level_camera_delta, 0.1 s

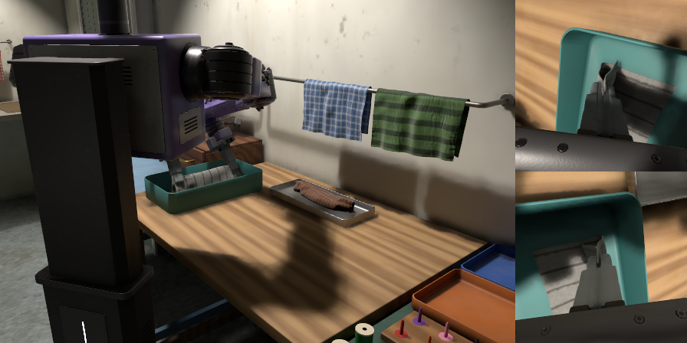R -88 456 1416, 42 86 -30, 53 -50 -69, 3. L -250 456 1290, 27 87 -42, -53 50 69, 3. Base. Camera 536, 0 32 95, 100 1 0

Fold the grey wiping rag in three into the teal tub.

R491505511502500501502 L491506511501500501502 B500500500
